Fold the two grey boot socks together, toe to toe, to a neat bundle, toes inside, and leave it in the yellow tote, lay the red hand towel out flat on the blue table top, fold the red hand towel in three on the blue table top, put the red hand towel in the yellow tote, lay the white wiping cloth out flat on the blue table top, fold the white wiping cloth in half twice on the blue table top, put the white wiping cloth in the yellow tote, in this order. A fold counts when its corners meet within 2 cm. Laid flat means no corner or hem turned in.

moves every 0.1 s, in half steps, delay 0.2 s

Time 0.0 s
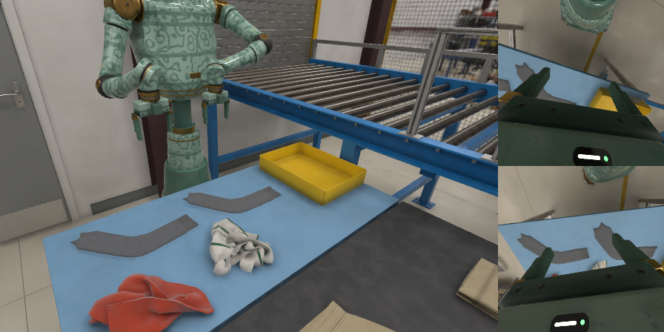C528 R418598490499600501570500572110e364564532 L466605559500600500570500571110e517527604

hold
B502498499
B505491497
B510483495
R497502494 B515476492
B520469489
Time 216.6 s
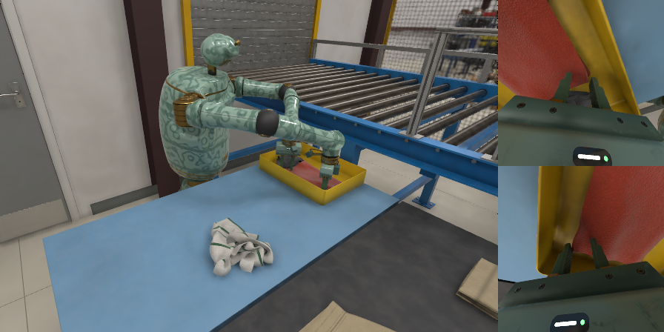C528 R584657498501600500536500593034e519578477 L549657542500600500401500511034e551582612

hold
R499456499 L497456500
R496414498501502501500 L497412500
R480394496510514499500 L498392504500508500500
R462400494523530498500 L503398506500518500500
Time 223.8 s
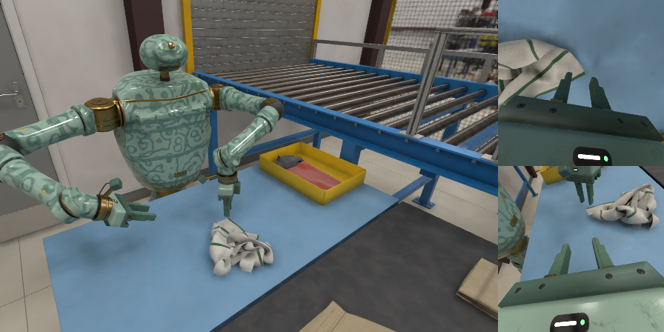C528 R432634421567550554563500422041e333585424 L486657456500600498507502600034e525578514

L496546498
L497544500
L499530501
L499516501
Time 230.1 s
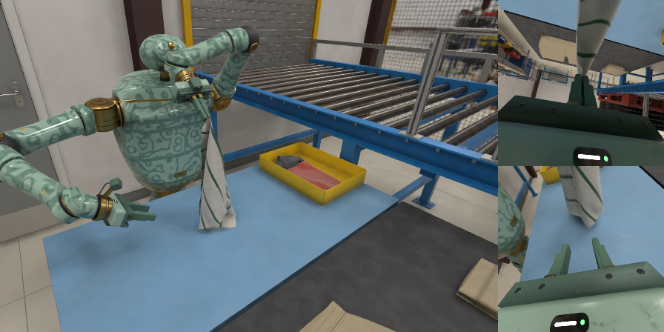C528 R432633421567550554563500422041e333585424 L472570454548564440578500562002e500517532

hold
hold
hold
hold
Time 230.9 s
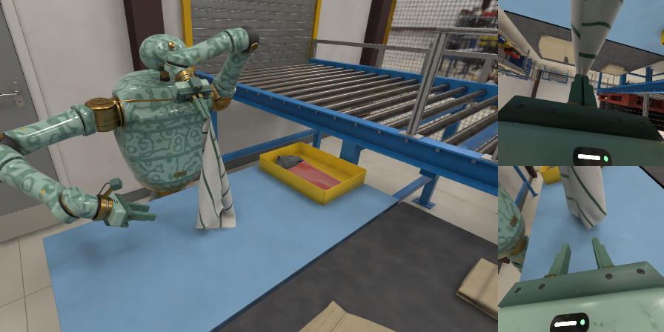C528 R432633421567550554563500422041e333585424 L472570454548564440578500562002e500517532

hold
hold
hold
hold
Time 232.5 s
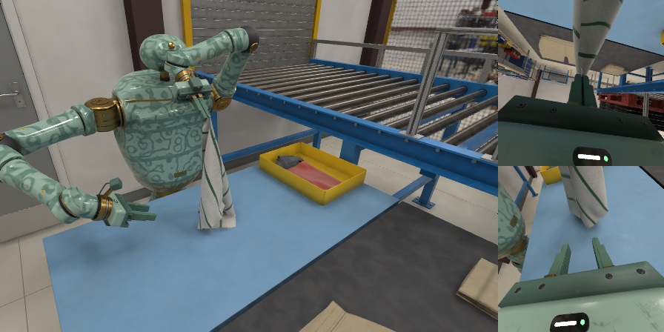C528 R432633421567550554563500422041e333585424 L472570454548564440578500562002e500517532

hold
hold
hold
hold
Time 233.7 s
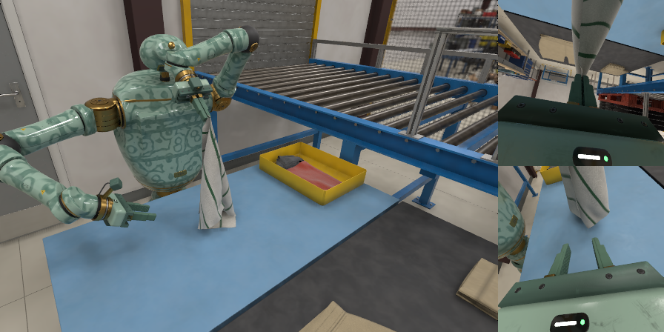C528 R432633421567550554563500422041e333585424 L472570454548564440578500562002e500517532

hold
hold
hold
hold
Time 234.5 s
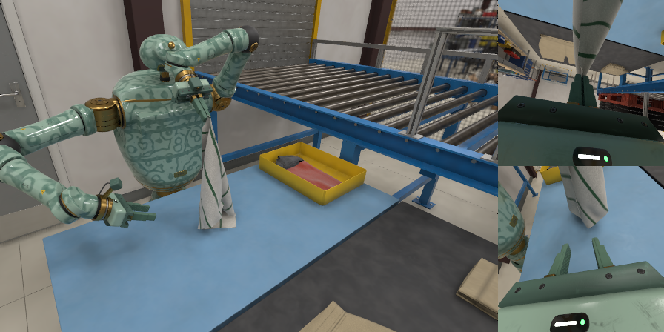C528 R432633421567550554563500422041e333585424 L472570454548564440578500562002e500517532

hold
hold
hold
R501500504 L497498503
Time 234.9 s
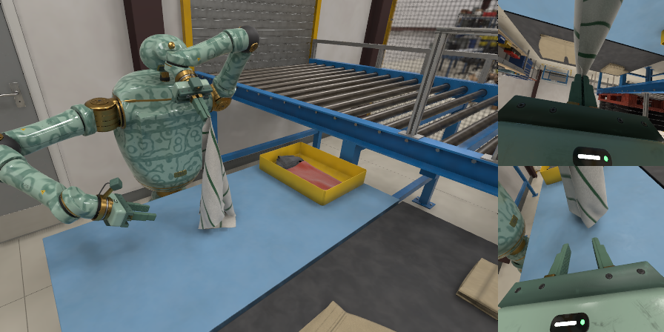C528 R432633421567550554563500422041e333585424 L472570454548564440578500562002e500517532

R501502507500498500500 L496498504500502500500
R504506510500496500500 L494500505500506500500
R505508514499496501497 L491500508500508500500
R508510520499494501500 L490500510500510500500
R508512523499494501500 L485498511500512500500
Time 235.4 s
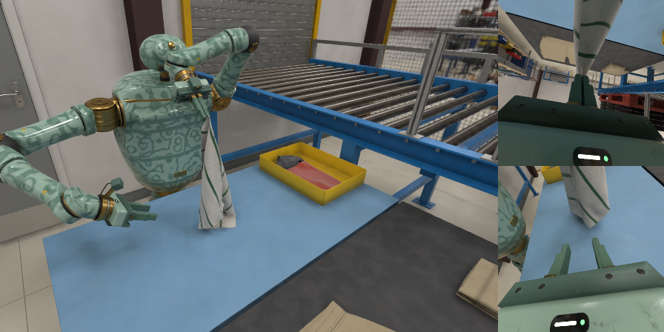C528 R432634422566550555564500423041e334585423 L471570455547564439579500561002e500517532

R510514526499492501500 L484500512500514500500e515506505
R512514527499492501500 L483500513500516500500e518508505
R510514526499492501500 L484500512500514500500
R508514523499492501500 L485500511500512500500
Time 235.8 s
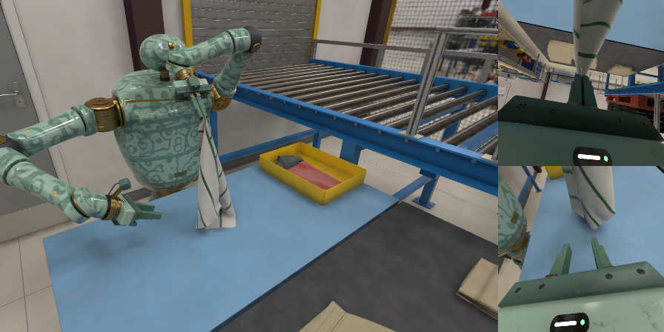C528 R434637427563552558568500426038e336586422 L468570457541564435585500553002e502518534

R506512519499494501500 L487500509500510500500
R506508516500496500500 L491500508500508500500
R504504510500498500500 L494500505500506500500
R503502506 L496500504500504500500
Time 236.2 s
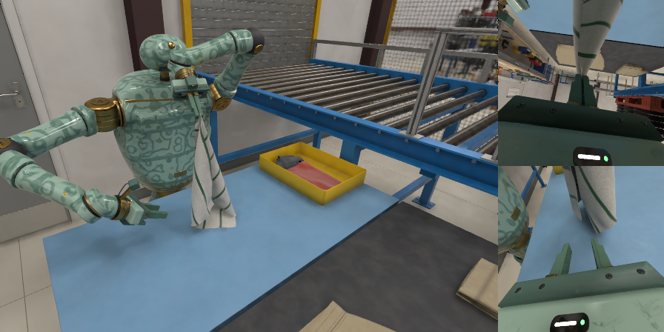C528 R436640432559553561572500430038e339588421 L465570459535564432589500545002e505518535

R501500504500498500500
L499498501
hold
hold
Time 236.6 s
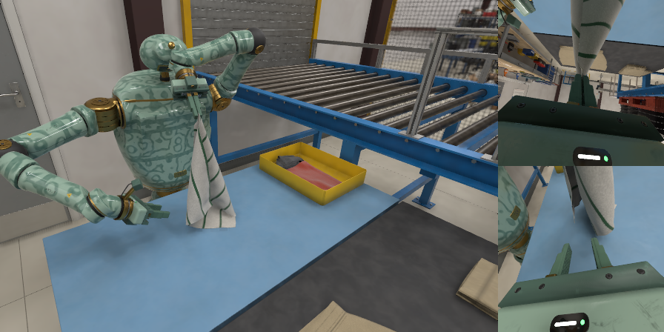C528 R437641434558553562573500432038e340588420 L464570460532564431591500542002e506519536

hold
hold
hold
hold
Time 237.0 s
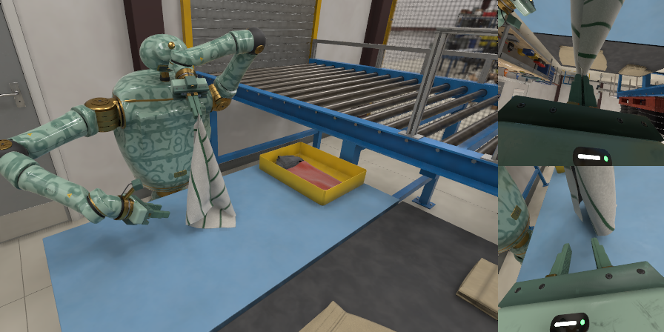C528 R437641434558553562573500432038e340588420 L464570460532564431591500542002e506519536

hold
hold
hold
hold
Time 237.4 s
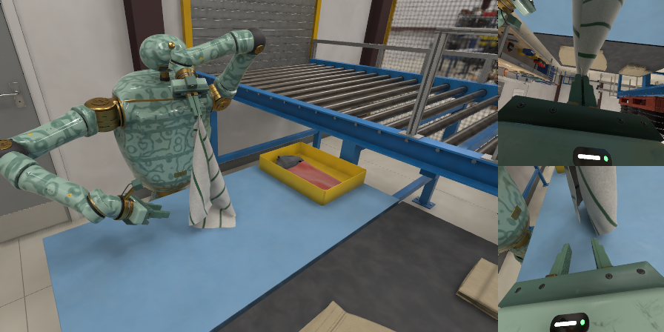C528 R437641434558553562573500432038e340588420 L464570460533564431591500542002e506519536

hold
hold
hold
hold
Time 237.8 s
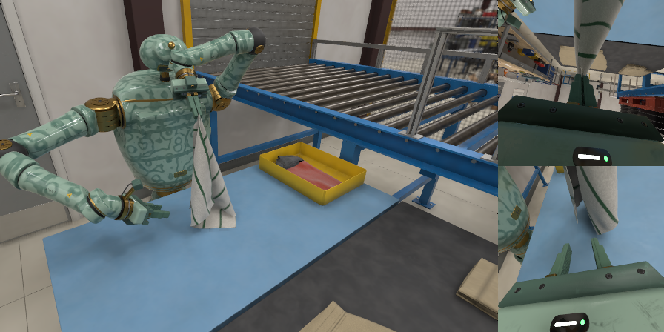C528 R437641434558553562573500432038e340588420 L464570460533564431591500542002e506519536

hold
hold
hold
hold
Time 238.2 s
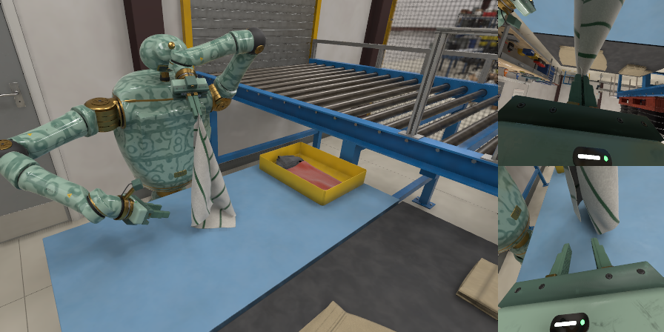C528 R437641434558553562573500432038e340588420 L464570460533564431591500542002e506519536

hold
hold
hold
hold
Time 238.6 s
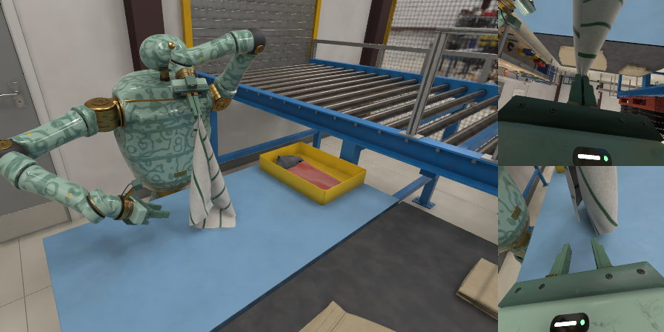C528 R437641434558553562573500432038e340588420 L464570460533564431591500542002e506519536

hold
hold
hold
hold
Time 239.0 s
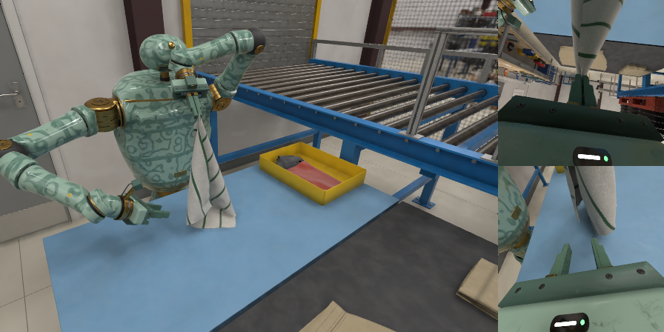C528 R437641434558553562573500432038e340588420 L464570460533564431591500542002e506519536

hold
R522518526497500500497
R545536554496498501494
R556542566496498504500
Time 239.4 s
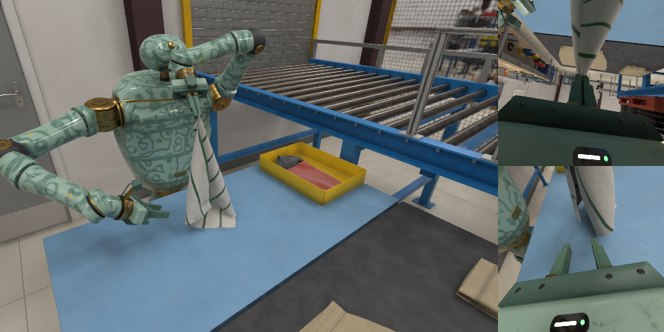C528 R437641434558553562573500432038e340588420 L464570460533564431591500542002e506519536

R556538566e557516482
R546528556499500501500
R536516545497500500500
R531510537
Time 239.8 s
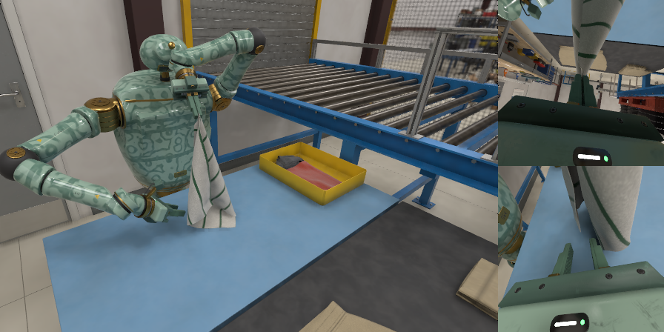C528 R449650447556555562574500433032e351592417 L464570460533564431591500542002e506519536

R527508532
R522506526
R516502520
R508500512
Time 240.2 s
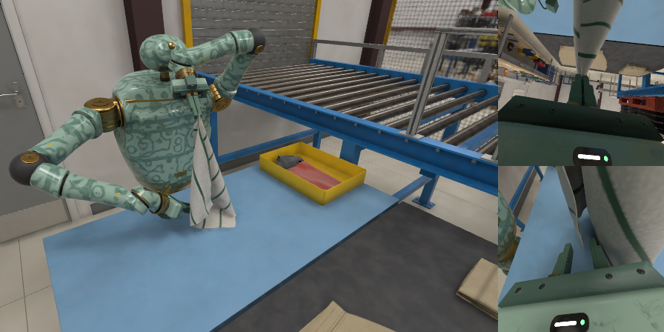C528 R456653455556556561574499433032e359594415 L464570460533564431591500542002e506519536

hold
hold
hold
hold
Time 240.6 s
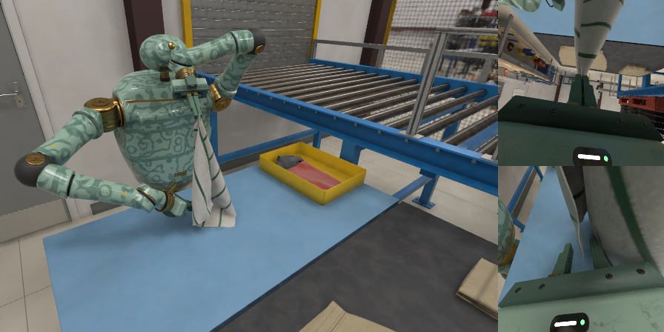C528 R459653458556556561574499433032e362595415 L464570460533564431591500542002e506519536

hold
hold
hold
hold
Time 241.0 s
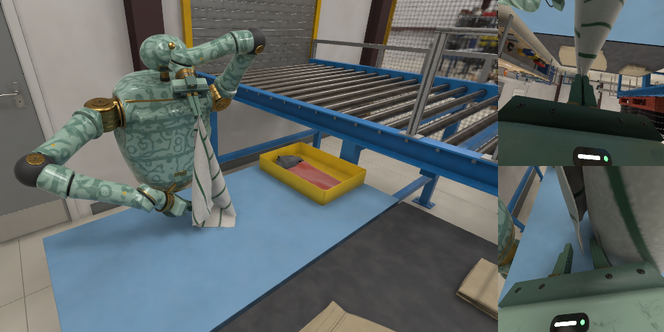C528 R458653458556556561574499433032e362595415 L464570460533564431591500542002e506519536

hold
hold
hold
hold
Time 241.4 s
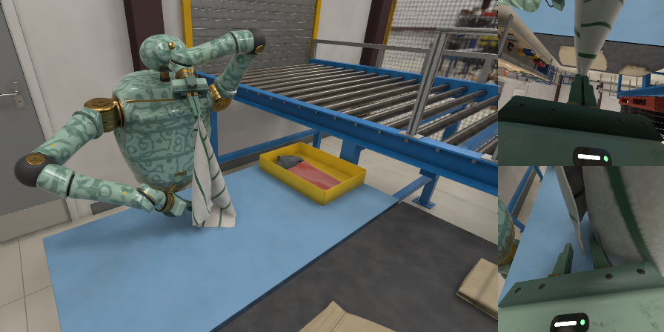C528 R458653458556556561574499433032e362595415 L464570460533564431591500542002e506519536

hold
R500500500500500500484
hold
hold
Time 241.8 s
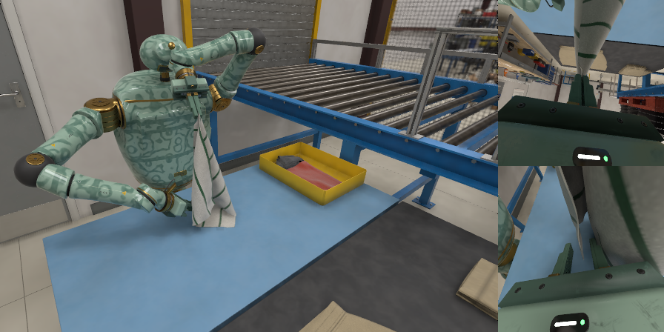C528 R458653458556556561574499433032e362595415 L464570460533564431591500542002e506519536

hold
R501498501500500500484
hold
hold
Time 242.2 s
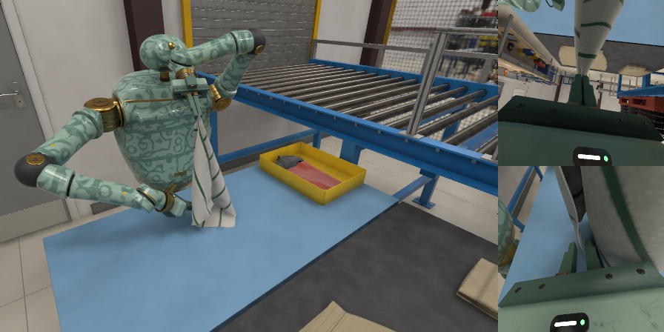C528 R459653458556556561574499433004e362595415 L464570460533564431591500542002e506519536

R499500501
hold
hold
hold
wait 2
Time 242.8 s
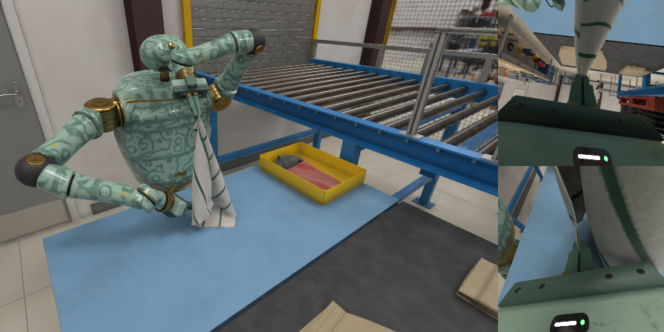C528 R459653458556556561574499433002e362595415 L464570460533564431591500542002e506519536

hold
hold
hold
R499492496499500501500 L503496500499498501500
R497484491496502501500 L508492500497494506500
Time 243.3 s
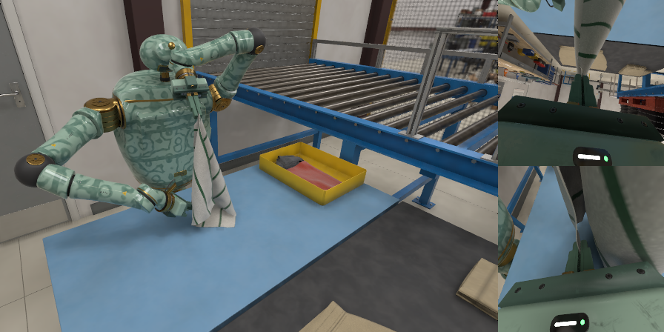C528 R459653458556556561574499433002e362595415 L464570460533564431591500542002e506519536

R495474486490504501500 L515488502495490510500
R494466481489504502500 L523484504494488514500
R493454471484506504500 L530480505492484518500
R490444466481508504500 L535478506491480522500
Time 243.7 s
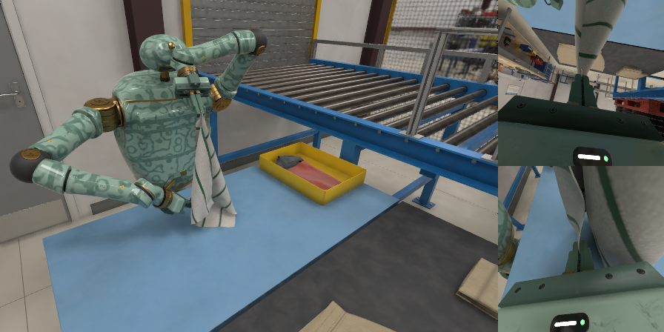C528 R458649455557559557572497431002e360591414 L467568460533564431588506547002e507519537

R489434461477510505500 L541478506489476526500
R487426457474512505500e474428508 L546478506486472529500
R486414447472512505500e471424513 L554478505485466533500
R485404443469514504500e470430517 L558480506483464538500
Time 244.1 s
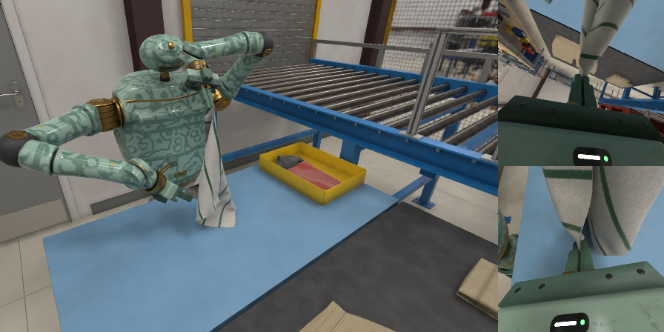C528 R456636447558569543568488427002e355579414 L475563461532565431576526560002e514522542

R485398440466516504500e470440520 L559486505483462540500
R490396439463516504500e477444519 L561490504483460540500
R491394437462516503500e484444521 L562498500483458540500
R494392437463518501500 L561504498481458542500
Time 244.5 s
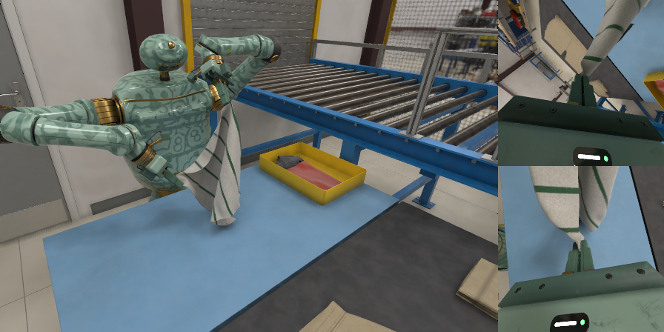C528 R452614434560578518560472425002e348564418 L488560462532566432545552573002e522527548

R501398436462518500500 L561510492480458540500
R511404432462518500500 L563514483480460537500
R520414427465516497500 L563518471482464533500
R527422426466516496500e526454511 L565518461480466529500
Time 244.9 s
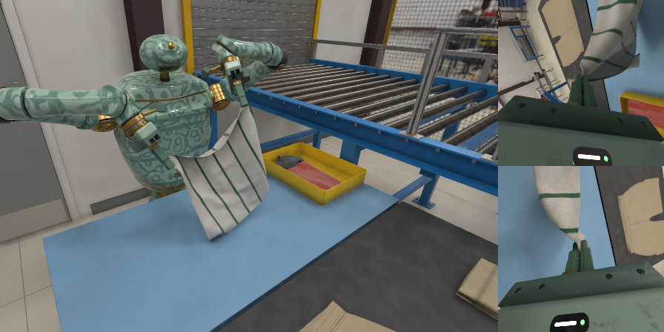C528 R451591420560579488550451429002e346553422 L502561460532567433501570571002e530535551

R537434422466514493500e538458509 L566518450481470523500
R547444418468512492500 L569518442479476519500
R556458413472510490500 L572518431480480513500
R564468410476508489500 L574514424480484508500
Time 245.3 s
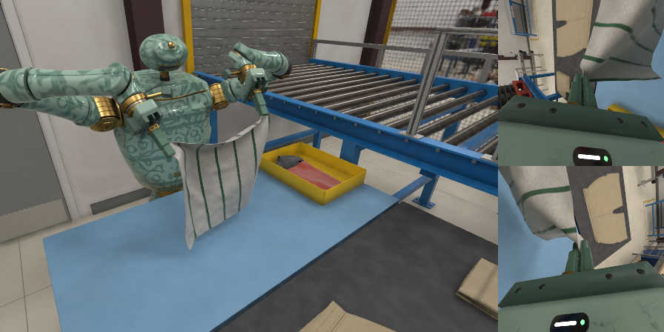C528 R458575403560571462541433438002e352543425 L517566450534565432469576557002e534543549

R569480409479506489500 L571510418483490502500
R570488411481504488500 L571506415483494497500
R567496416483502488500 L565504418485496492500
R561502424486500491500e560518491 L557502426488498492500
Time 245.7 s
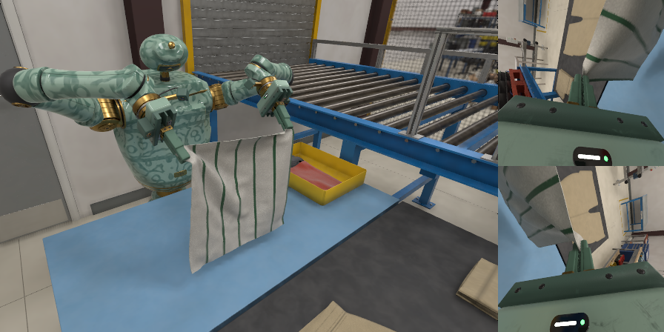C528 R472569383561559448532421448002e365542423 L534569433538558428458580543002e536551541

R553502437489500491500 L548500437488500492500
R544502448490500493500 L542498448490500493500
R537502458492500494500 L533498456493500493500
R530502467495500494500 L524498464493500493500
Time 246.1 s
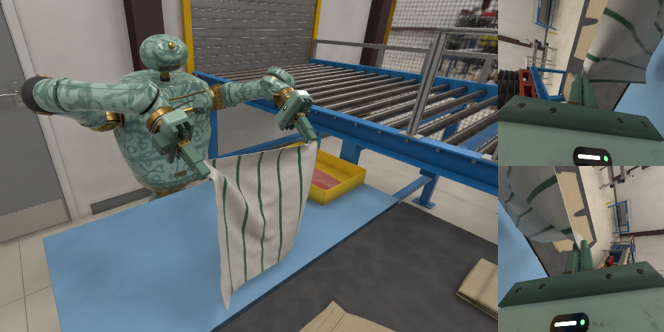C528 R485569367565550443526415455002e379546420 L547571417542551425461585535002e533557530

R521502478496500496500 L515496475
R512502486 L509496486497502497500
R505498493 L503498494
R503500500 L500498500499500499500
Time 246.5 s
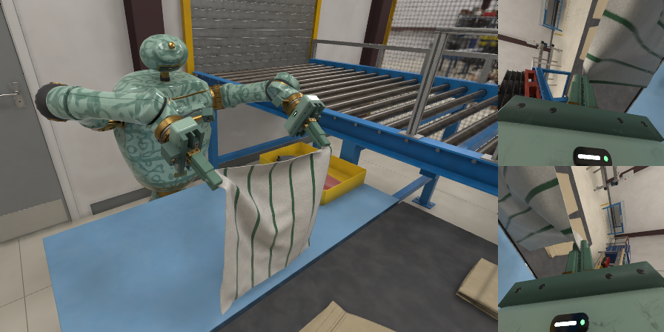C528 R490570360566546441523412458002e387550420 L553571410544546423464588532002e530560523

hold
hold
hold
hold
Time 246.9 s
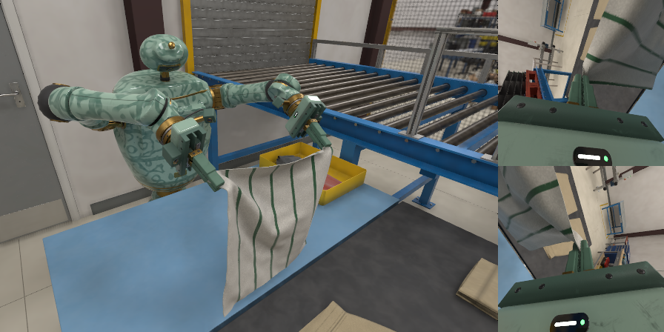C528 R491570360566546441523412458002e388550420 L553571410544546423464588531002e530561523

hold
hold
hold
hold
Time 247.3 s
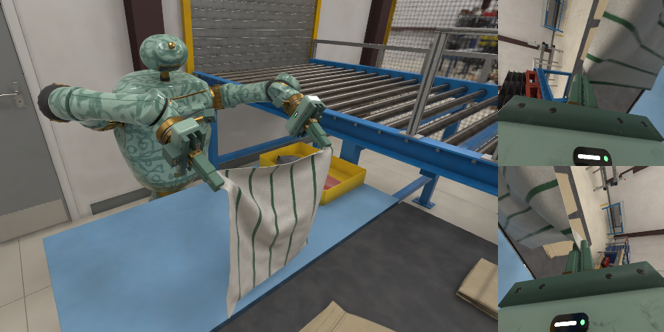C528 R491570360566546441523412458002e388550420 L553571410544546423464588531002e530561523

hold
hold
R493502507 L494502505
R488506514501500501500 L488506514503502500500
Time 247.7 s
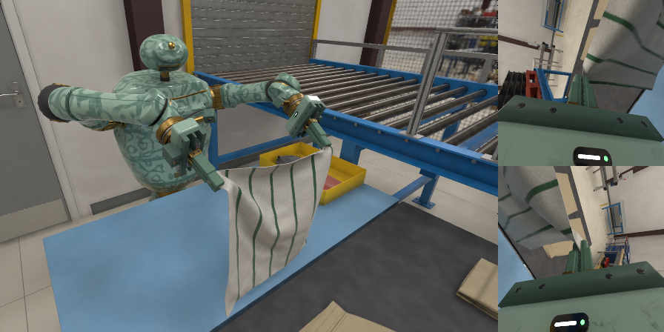C528 R491570360566546441523412458002e388550420 L553571410544546423464588531002e530561523

R482512522504500504500 L481512523507502502500
R475518532505500506500 L476518530510504502500
R467524538508498506500 L469524540511504500500
R461532547511498509500 L461532547514506501500
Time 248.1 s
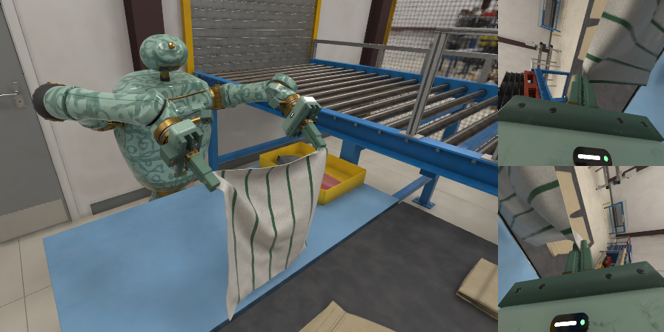C528 R488573363565549442525414456002e385549419 L550573413543548424464587535002e531560525

R454540556512500510500 L455540555520508501500
R448546565514500512500 L449546563523508501500
R442556573516498515500e455492504 L442556573524510502500
R438564577518498519500 L438564577527512502500
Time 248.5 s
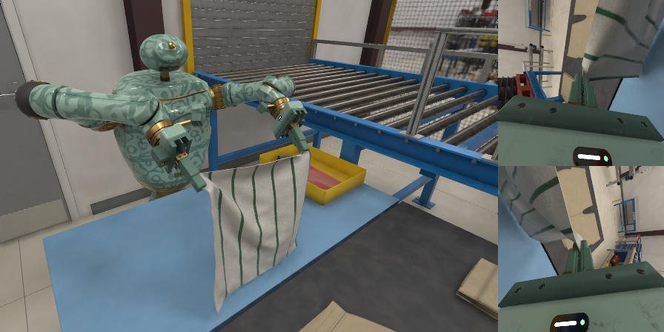C528 R479581374562557446531419450002e375548419 L541581424539557428466582547002e535559533

R433570581519500521500 L436570581530512503500
R433574581520500522500 L435574582531514504500
R435578580520500522500 L436578581532516503500
R436582581520500522500 L438580580532516503500
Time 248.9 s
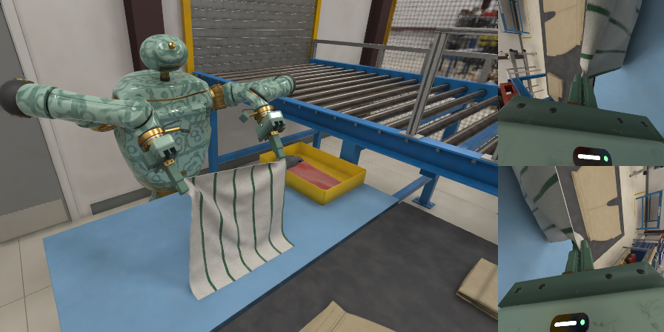C528 R465595391554571455541431441002e365548420 L527596441532571437470571564002e539559541

R436582578520500522500e483510499 L438582577532516503500
R438584577519500523500e490508498 L438584577532516505500
R438584577519500523500e496512496 L438586577532518505500
R438586577519500523500e499516493 L439586576532518505500
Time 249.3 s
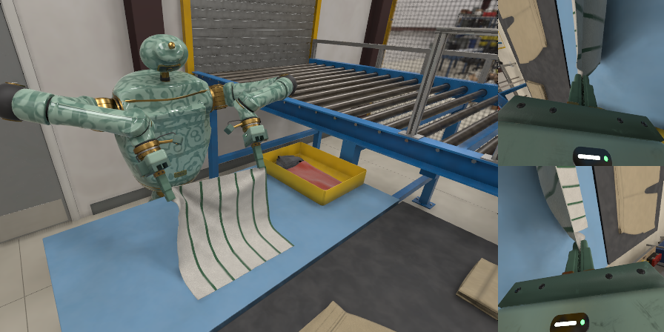C528 R452613409542584466550447432002e359550420 L513613459524584452479553582002e540560545

R438586577519498523500e505524490 L439586576531518507500
R439584576519500523500e508542485 L439586576531520507500
R442580573519500523500 L442582573528520507500
R442578570518500522500 L444578569527518508500
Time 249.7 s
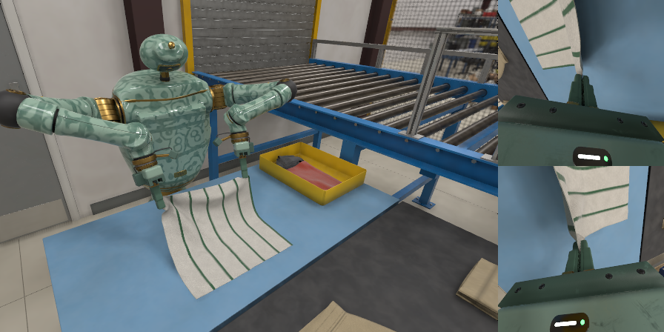C528 R438632426526594478558467426002e359554418 L500633475515594470489532594002e541565543

R449570563516500518500e510548488 L449570563524516508500
R455562558515500516500e510548488 L454562556521516508500
R460552548514500515500e516538494 L460554548518514508500
R467544541509500513500 L467546541514510506500
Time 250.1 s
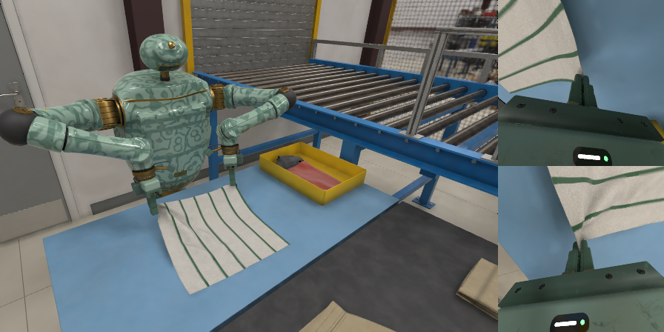C528 R426649440511599491562486423002e361564415 L488649490507599487501513599002e540573539

R472536534507500510500 L473536533513508505500
R478528526507500507500 L479528528510508505500
R485518519505500506500 L485518519507506505500
R488512514504500504516 L491512514506502503516
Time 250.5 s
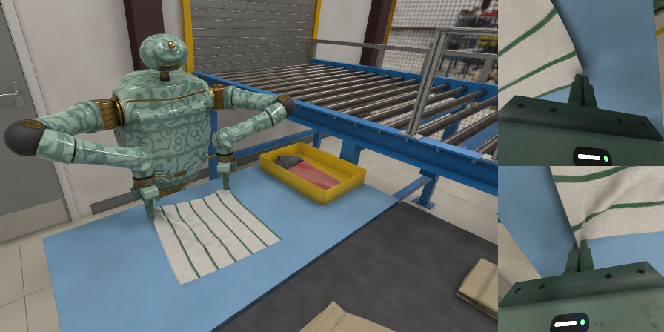C528 R419659449502600497563496422002e365571413 L481659499502600497509503600002e539580535

R485506511507500505500 L494506517507500505500
R480500511511500509521e484508501 L493500522510500507532
R477498510512500510500e479510501 L493498525512500510500
R478498509511500509500e480512502 L493498522512500510500
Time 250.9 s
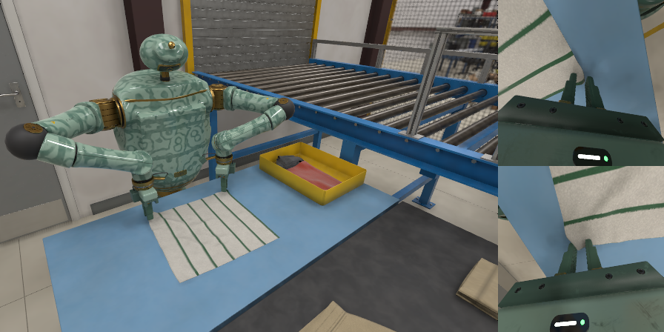C528 R416661452498600502563503422031e365573413 L479661502498600502511498599031e539582535

R487498507 L497498514
R496498504503500503500
hold
R500500500500500500500
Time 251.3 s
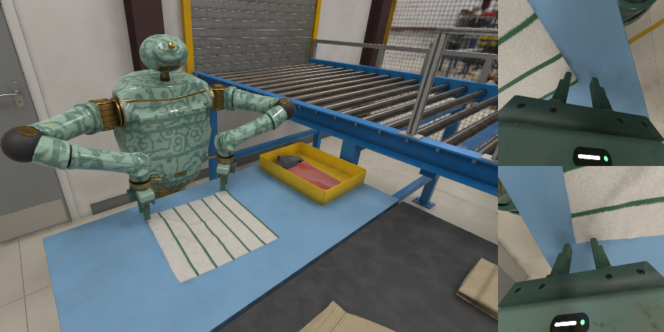C528 R412661453493599509562511423036e361575414 L478661506492599509511492599036e540583538

R500494497 L500494497
R506464489499504499500 L508466488500494500500
R518438475499510499500 L518442472499484499500
R540454446496520498500 L540456441499464496500
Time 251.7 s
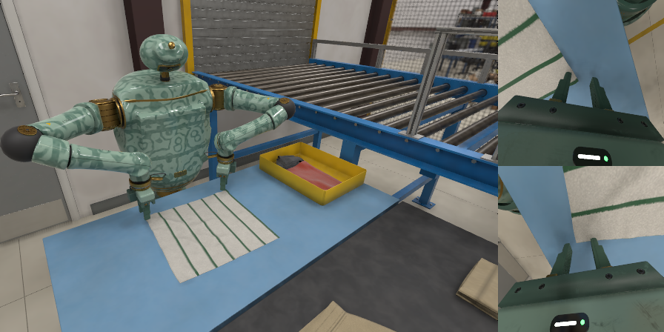C528 R413659453492599509562512422036e361575414 L478660506492599509511492599036e540583538

R561482416494532497497 L563482409499446496497
R570496402496536496500 L573496394497438497500
R572498401495536494500 L575498392494438497500
R569496404493536493500 L572496395493438495500
